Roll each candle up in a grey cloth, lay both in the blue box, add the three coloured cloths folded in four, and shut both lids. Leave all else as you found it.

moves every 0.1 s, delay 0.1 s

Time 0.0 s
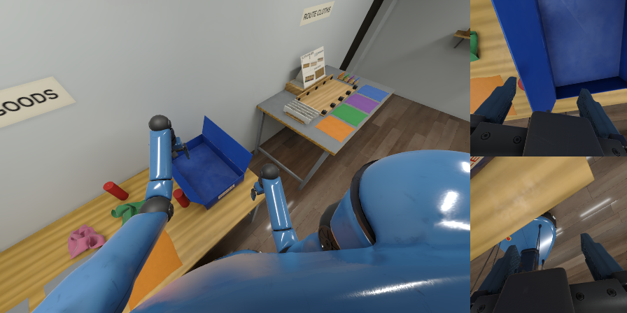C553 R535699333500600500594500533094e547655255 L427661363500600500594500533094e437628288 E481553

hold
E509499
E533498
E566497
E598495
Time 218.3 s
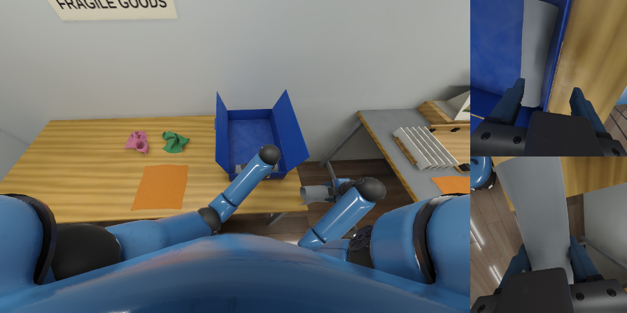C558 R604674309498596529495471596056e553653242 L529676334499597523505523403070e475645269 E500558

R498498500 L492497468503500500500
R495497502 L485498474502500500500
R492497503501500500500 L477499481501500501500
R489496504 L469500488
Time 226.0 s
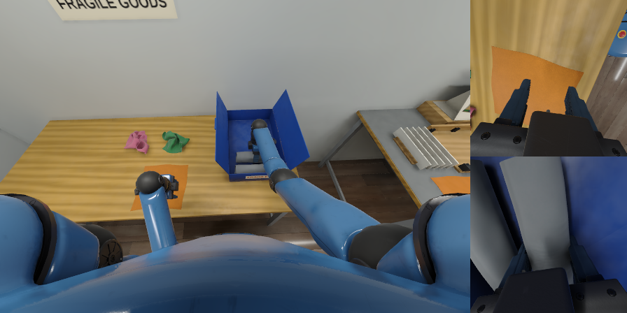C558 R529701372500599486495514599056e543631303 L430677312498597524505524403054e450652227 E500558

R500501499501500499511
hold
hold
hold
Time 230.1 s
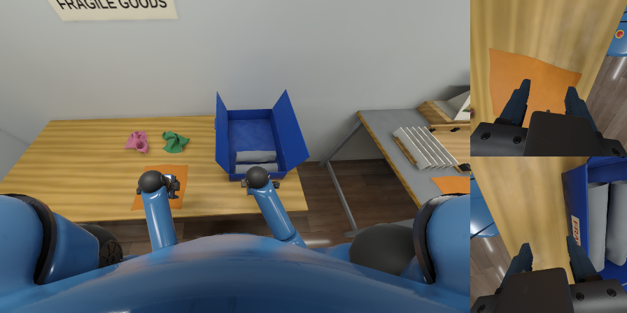C558 R515677316499597523496477597054e555653241 L431678312498597522504522403054e450652228 E500558

R461503495 L505505501497501499500
R462504496498501500500 L505505501497501500500
R461505496 L505506500498501500500
R461506497498501501500 L505505500498501500500
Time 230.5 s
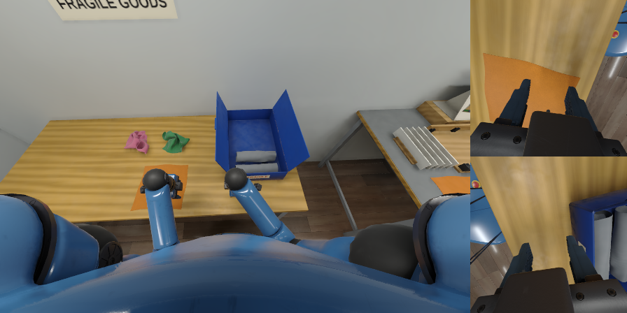C558 R498679314500598521497479598054e550653248 L433681312499598518503518402054e449652229 E500558

R462507497497501501500 L505505500498501500500
R462508498496501501500 L505506501498502500500
R463508499496501501500 L504506501498501499500
R471506499497501500500 L504504501498501499500
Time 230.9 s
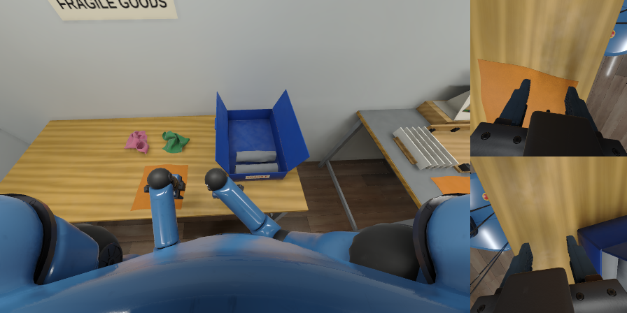C558 R481682313500599516499484599054e541652254 L435683312500599515501515401054e448652229 E500558

R480504499 L503502500
R490502499499500501500
hold
hold
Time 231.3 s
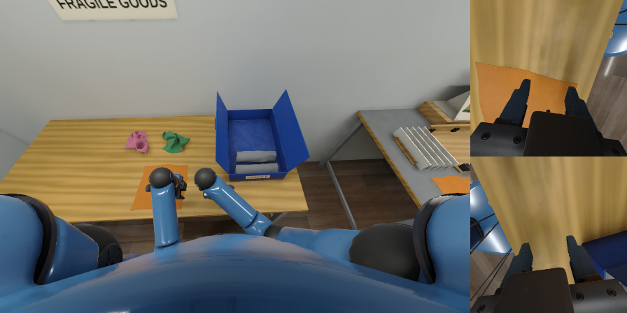C558 R474684312500599514500486599054e535650258 L436684312501599514500514401054e448653230 E500558

L500500500
B500501500
B502507501
L500500500 B506518502
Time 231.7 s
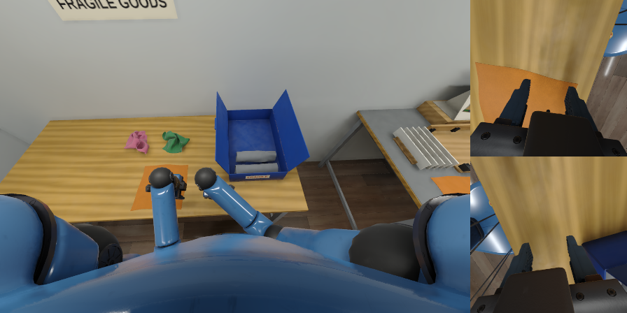C558 R473684313499599514500486599054e534650258 L436684312500599514500514401054e448653230 E500558

R498500501 B510532504
B513544505
B516552506
B518556506
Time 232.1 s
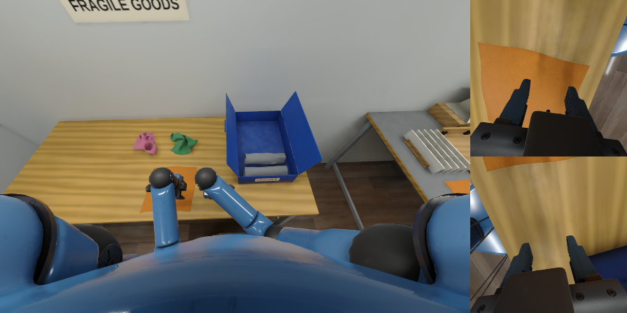C558 R473684313499599514500486599054e536650257 L435684313500599514500514401054e450653229 E500558

B518558506
B517556506
B515551506
B513543505
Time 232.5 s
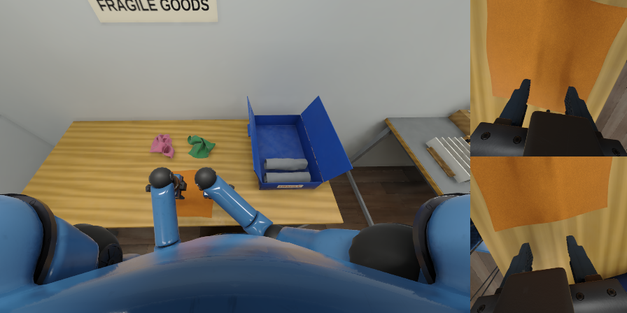C558 R474684313500599514500486599054e538650257 L436684312501599514500514401054e452653229 E500558

B510533504
B507521503
L503498499500500501500
L504498499
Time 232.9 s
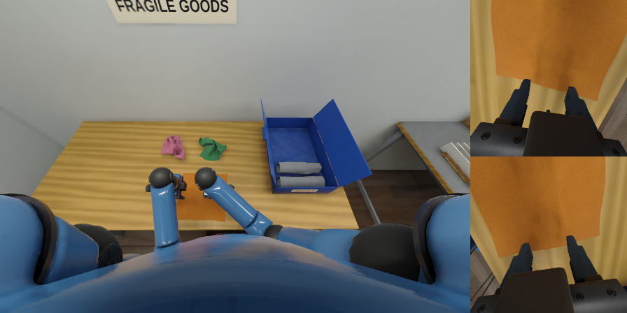C558 R474684312500599514500486599054e537650257 L437685312501599514500514401054e451652229 E500558

hold
hold
hold
hold
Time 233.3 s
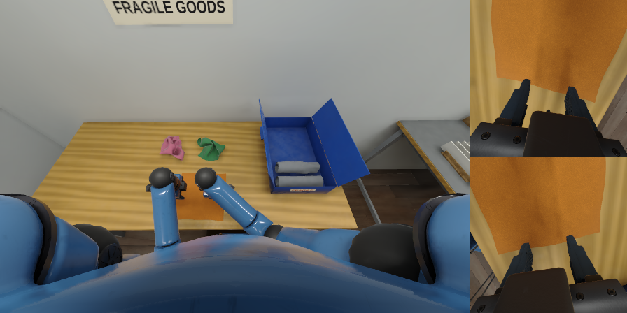C558 R473684313499599514500486599054e533650259 L435684313500599514500514401054e447653230 E500558

hold
hold
hold
hold
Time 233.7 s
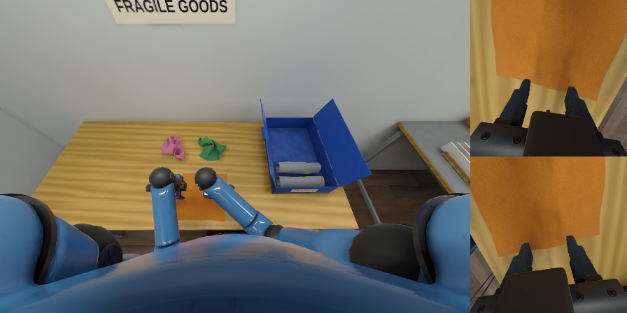C558 R474684313499599514500486599054e535650258 L436684312500599514500514401054e448653230 E500558

R500505501499500500500 L500504501499500500500
R499510502497500500500 L499510502497500500500
R499515503496500500500 L500516503496500500500
R500519503496500500500 L501519504496500500500
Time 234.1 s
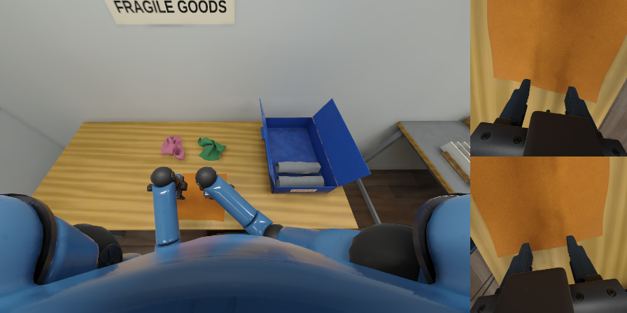C558 R473687313499599511500489599054e534650259 L436687313500599511500511401054e448653231 E500558

R501520503495500500500 L501520505495500500500
R501520503495500500500 L501520504495500500500
R501520503496500500500 L501520503496500500500
R501520502496500500500 L500520503496500500500
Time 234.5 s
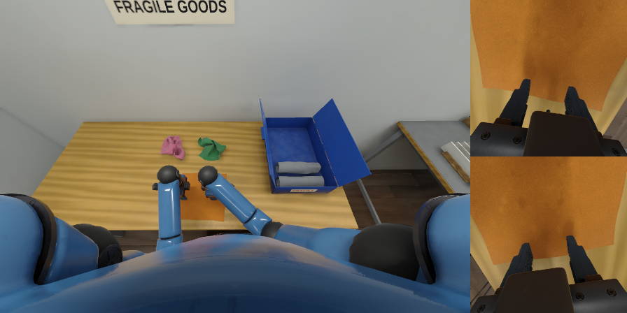C558 R473696315500600504500496600054e534650260 L436696315500600504500504400054e447653234 E500558

R500520502 L500520502
R500520501499500500500 L500519501499500500500
R500515500499500500500 L501515500
R500510500 L501510500
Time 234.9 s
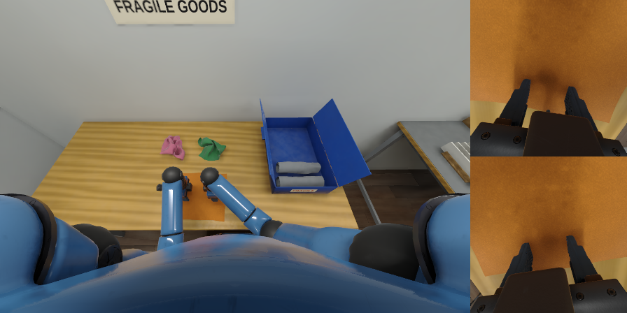C558 R474705315500600500500500600054e533649261 L436705315500600500500500400054e447653236 E500558

R500505500 L500505500
hold
L500500500
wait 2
R500501500 L500501500
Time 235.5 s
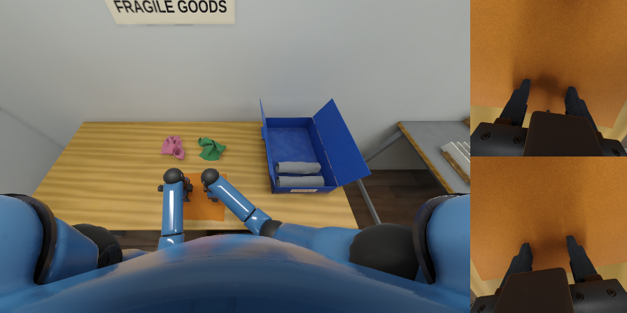C558 R474707315500600500500500600054e533649262 L436707316500600501500501400054e447653236 E500558

R500502500
R500502500 L500501500
L500502500
R500502500
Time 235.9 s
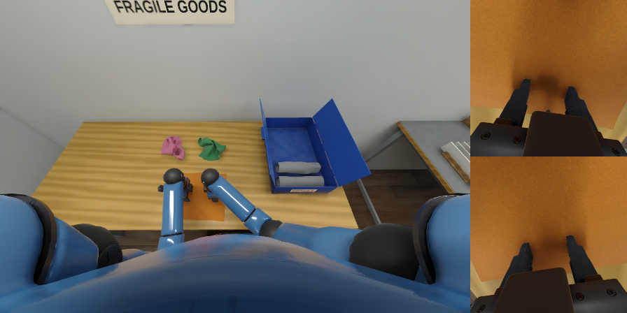C558 R474707315500600500500500600054e533649262 L436708316500600501500501400054e447653236 E500558

R500503500 L500502500
hold
R500503500500500500497 L500503500499499500496
hold
L500503500500500500500
R500504500500500500497
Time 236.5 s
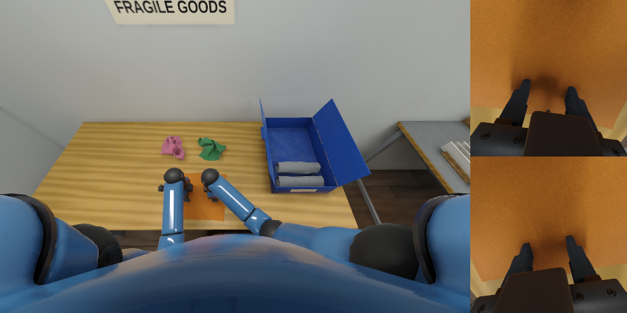C558 R473707316500600500500500600051e533649262 L436708316500600500501500400054e446653237 E500558

hold
R500503500
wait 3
R500503500500500500503
hold
hold
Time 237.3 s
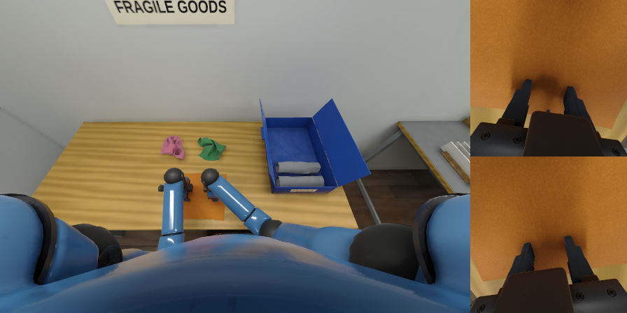C558 R473707316500600500500500600048e533649262 L436708316500600500501500400051e447653237 E500558

hold
R500503500500500500497
hold
R500504500
R500504500500500500490
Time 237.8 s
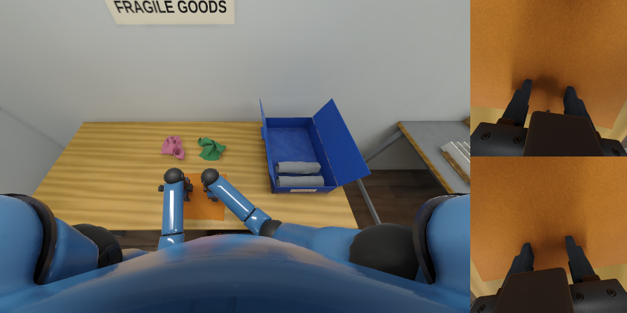C558 R473707316500600500500500600048e533649262 L436708316500600500501500400051e447653237 E500558

R500503500
R500503500500500499510 L500504500
hold
L500503500
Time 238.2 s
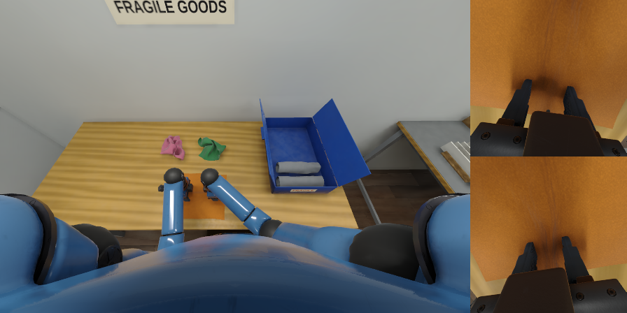C558 R473707316500600500500500600040e533649263 L436708316500600500501500400051e446653237 E500558

hold
R501503500
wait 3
L500504500
hold
L500503500
hold
hold
R501502500
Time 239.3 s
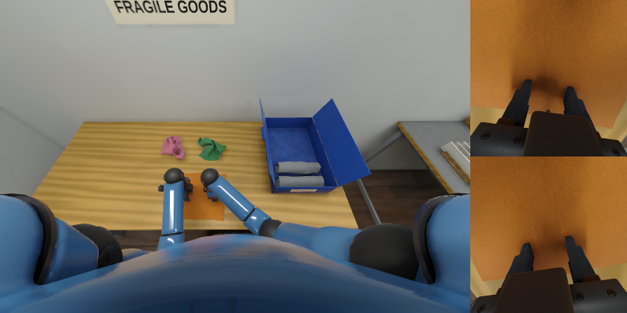C558 R473707316500600500500500600050e533649263 L436708316500600500501500400051e447653237 E500558

hold
R501503500 L500504500
hold
L500503500
R501503500500500500500
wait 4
L500504500
R501502500
L500503500
R501503500
hold
hold
hold
L500504500
hold
R501503500500500500496 L500503500500500500496
hold
hold
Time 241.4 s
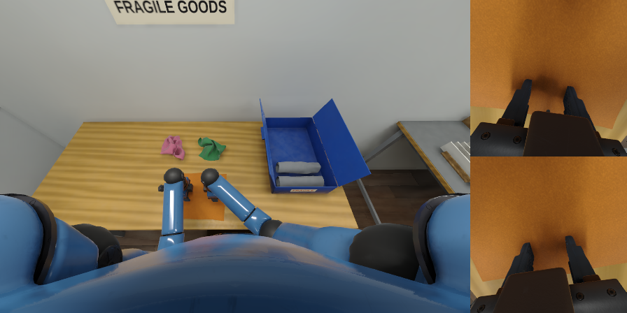C558 R473707316500600500500500600050e533649262 L436708316500600500501500400051e447653237 E500558

R501502500
R501502500500500499497 L500504500500500500497
R501503500500500499490
R500503500500500500497 L500503500500500500497
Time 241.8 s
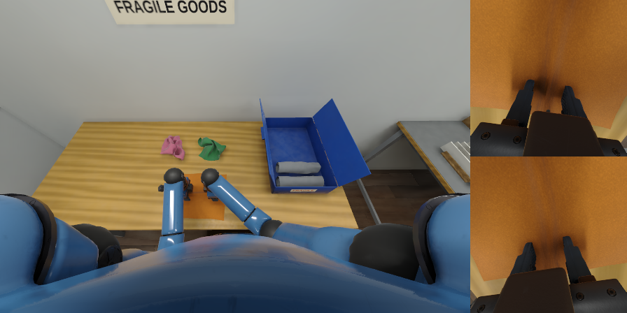C558 R473707316500600500500500600044e533649262 L436708316500600500501500400044e447653237 E500558

R500503500500500500505
hold
hold
R500502500500500500497 L500504500500500500497
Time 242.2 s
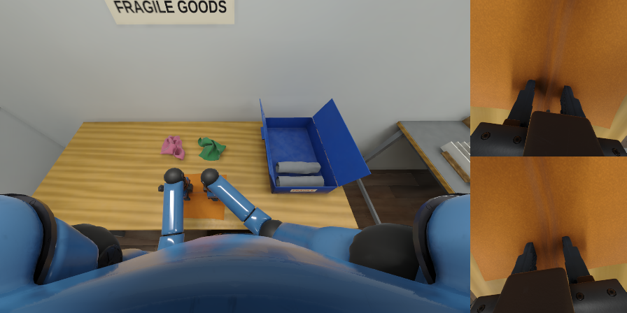C558 R473707316500600500500500600042e533649262 L436708316500600500501500400041e447653237 E500558

hold
R501503500 L499503500
hold
R500503500500500500497
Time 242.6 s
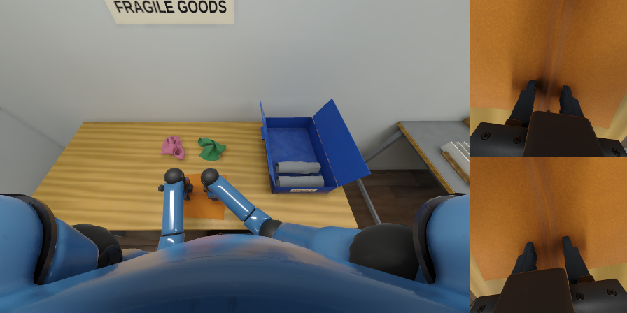C558 R473707316500600500500500600039e533649262 L436708316500600500501500400038e447653237 E500558

hold
L500504500
R501502500
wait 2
R500503500500500500503 L499503500
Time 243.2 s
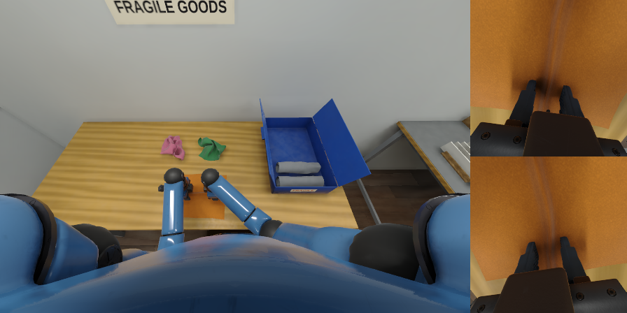C558 R474707316500600500500500600036e533649262 L436708316500600500501500400038e447653237 E500558

hold
hold
R500502500
R500502500500500499497 L500504500
hold
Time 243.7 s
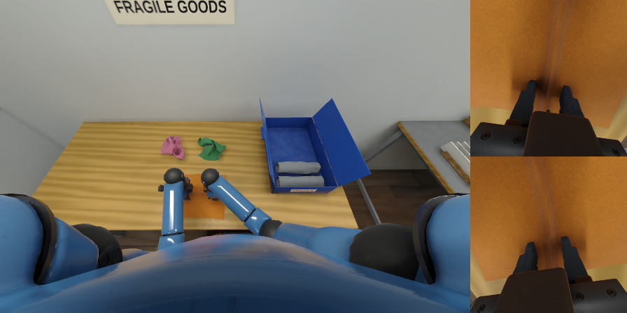C558 R473707316500600500500500600039e533649262 L436708316500600500501500400038e446653237 E500558

hold
L499503500
R501503500
hold
L500504500
R500503500500500500503
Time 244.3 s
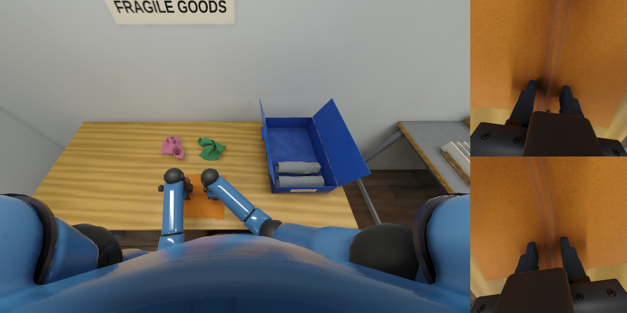C558 R473707316500600500500500600036e533649262 L436708316500600500501500400038e447653237 E500558

hold
L499503500
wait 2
R501502500500500500497 L500504500
hold
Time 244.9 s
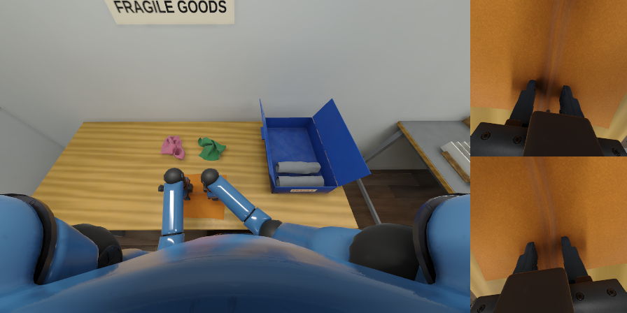C558 R473707316500600500500500600039e533649262 L436708316500600500501500400038e446653237 E500558

hold
R500503500 L500503500
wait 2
L499504500
R500503500500500500503
hold
L500503500
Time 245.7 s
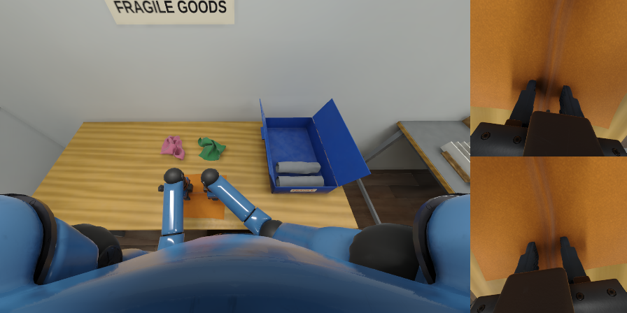C558 R473707316500600500500500600036e533649262 L436708316500600500501500400038e446653237 E500558

hold
hold
R501502500500500500497
hold
R500503500 L499504500
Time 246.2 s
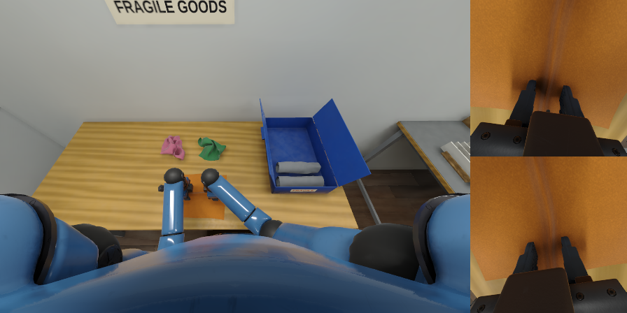C558 R474707316500600500500500600039e533649262 L436708316500600500501500400038e447653237 E500558

R500503500500500499509
L500503500
R500503500500500500500
hold
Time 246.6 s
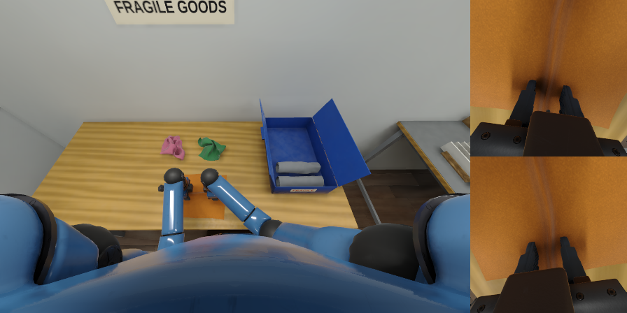C558 R473707316500600500500500600036e533649262 L436708316500600500501500400038e446653237 E500558

L500504500
R501504500
L499503500
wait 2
R500503500500500500497 L500504500500500500496
hold
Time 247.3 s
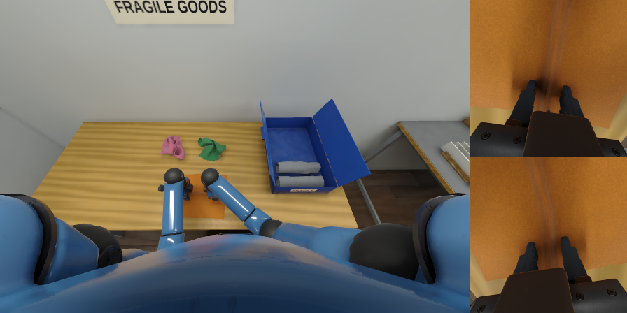C558 R473707316500600500500500600037e533649262 L436708316500600500501500400038e447653237 E500558

hold
R500504500 L500503500
R500504500500500500497
hold
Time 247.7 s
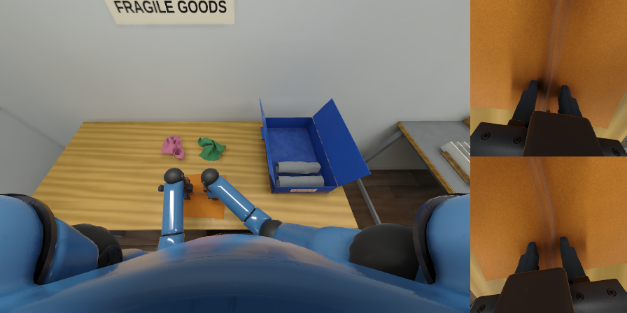C558 R473707316500600500499500600032e533649262 L436708316500600500501500400035e447653237 E500558

L500504500
hold
R501503500500500500497 L500503500500500500496
R501503500500500499496
L499504500
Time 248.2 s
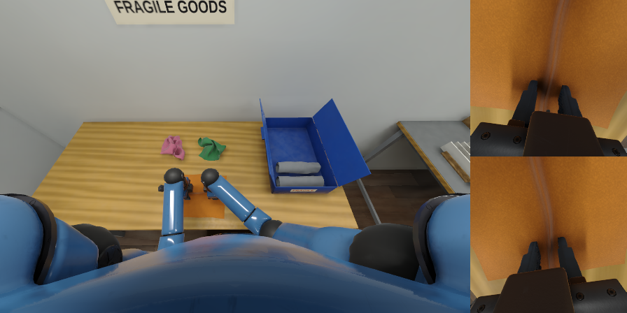C558 R473707316500600500499500600028e533649262 L436708316500600500501500400035e447653237 E500558

R501504500500500500500
hold
L500503500500500500497
R501503501500500500503
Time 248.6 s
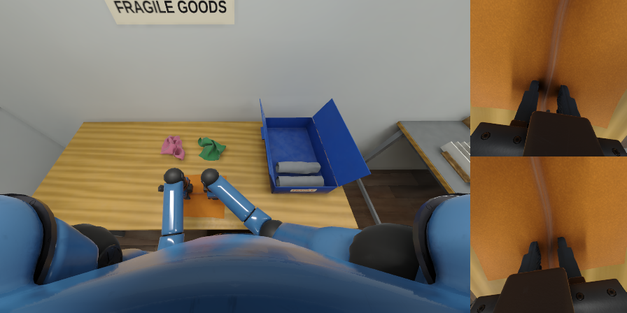C558 R473707316500600500499500600028e533649262 L436708316500600500501500400028e446653237 E500558

L500504500
R501503500500500499497 L500504500500500500497
hold
R500503500500500500500 L500503500
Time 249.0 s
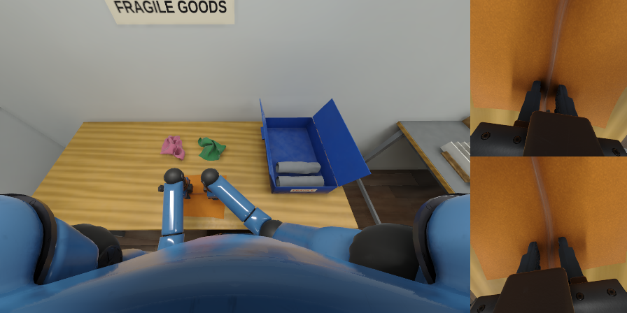C558 R473707316500600500499500600031e533649262 L436708316500600500501500400025e447653237 E500558

hold
R500504500500500500497 L500504500500500500497
hold
R501503500
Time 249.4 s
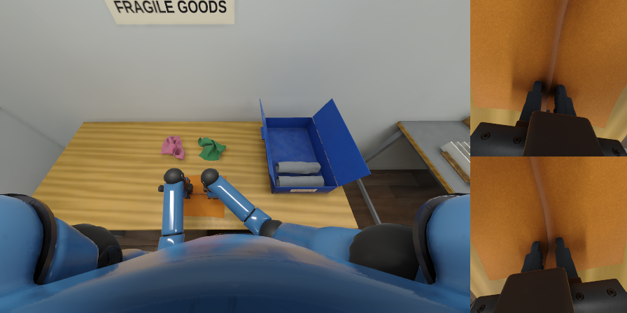C558 R473707316500600500499500600022e533649262 L436708316500600500501500400022e447653237 E500558

hold
L500503500
hold
hold
L500504500
hold
hold
hold
R500504500 L500503500
hold
hold
R501503500 L500504500
hold
hold
hold
L500503500
hold
hold
L500504500
hold
hold
L500503500
hold
hold
L500504500
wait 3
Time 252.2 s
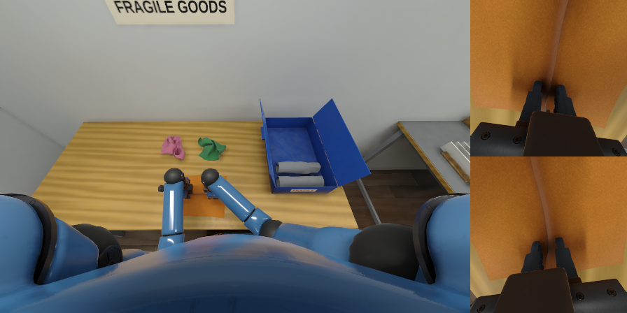C558 R474707316500600500500500600022e533649262 L436708316500600500501500400023e447653237 E500558

L500503500
hold
hold
L500504500
hold
hold
L500503500
hold
hold
L500504500
hold
hold
L500503500
hold
hold
L500504500
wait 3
R500503500500500500496 L500503500500500500496
hold
hold
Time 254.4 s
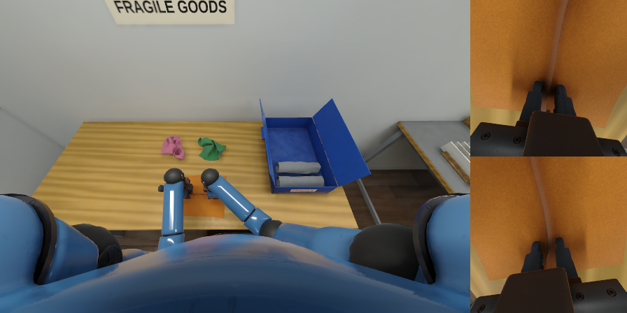C558 R473707316500600500500500600022e533649262 L436708316500600500501500400023e447653237 E500558

L500504500
L500504500500501500497
R500503501500500499497
hold
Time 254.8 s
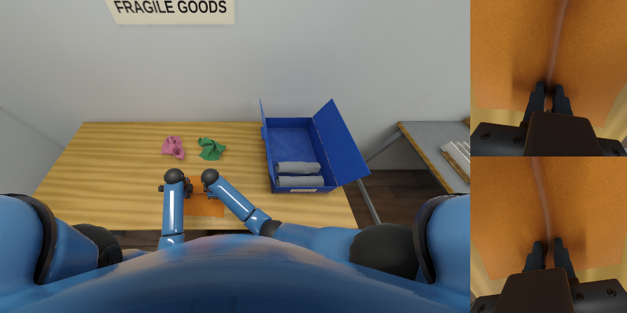C558 R473707316500600500499500600016e533649262 L436708316500600501500501400016e447653237 E500558

R500503500500500500500
R500503500500500500497 L500503500499500500497
hold
R501503501500500500493 L499503501500500500493
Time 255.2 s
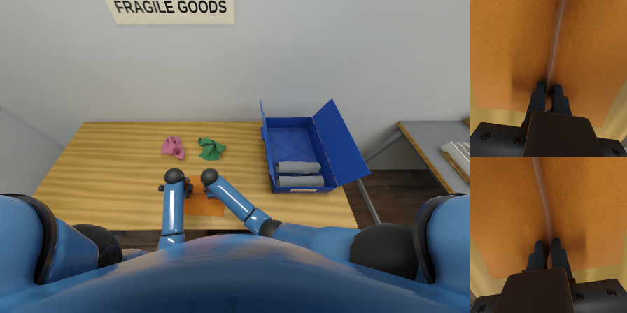C558 R473707316500600500499500600014e533649262 L436708316500600500500500400014e447653237 E500558

R501503501500500500493 L499504500500500500493
R501503500500500500495 L500504499
hold
hold
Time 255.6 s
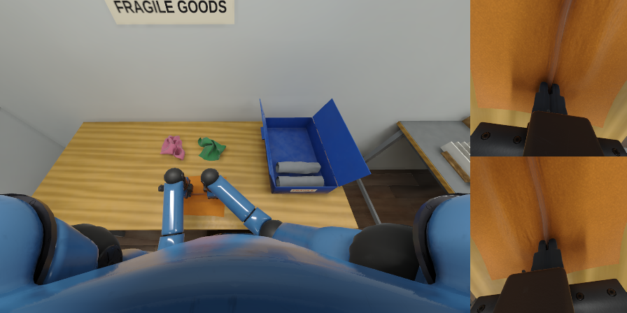C558 R473707316500600500499500600002e533649262 L436708316500600500500500400005e447653237 E500558

hold
L500503499
hold
hold
L500504499
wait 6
L500503499
hold
L500504499
hold
hold
hold
hold
hold
L500503499
hold
L500504499
hold
hold
hold
hold
hold
L500503499
hold
L500504499
hold
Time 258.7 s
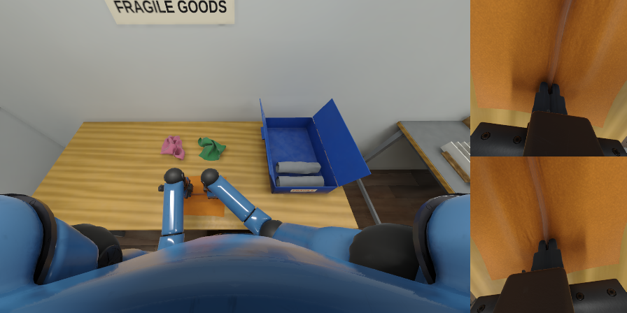C558 R473707316500600500499500600002e533649262 L436708316500600500500500400005e447653237 E500558

hold
hold
hold
hold
L500503499
hold
L500504499
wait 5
L500503499
hold
L500504499
hold
L499504499
hold
hold
hold
L500503499
hold
hold
R501499499 L499499499500500500500
